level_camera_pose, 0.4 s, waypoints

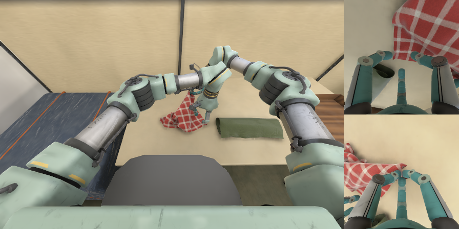R 126 448 553, -42 91 5, 78 34 52, 2, tips 0 -8 147, 8 5 147, -8 5 147. L 156 461 372, -1 100 2, -88 -2 48, 47, tips 0 31 146, 27 -16 146, -28 -16 146. Base. Head 0 50. Camera 529, 0 77 64, 100 0 0
R531612388458591505578534552002t500500500i500500500m500500500 L539615343499600502412498548047t500500500i500500500m500500500 B500500500 E500500

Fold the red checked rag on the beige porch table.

R531612388458591505579533552000t500513493i484491490m515490490 L543618345500600503412498547047
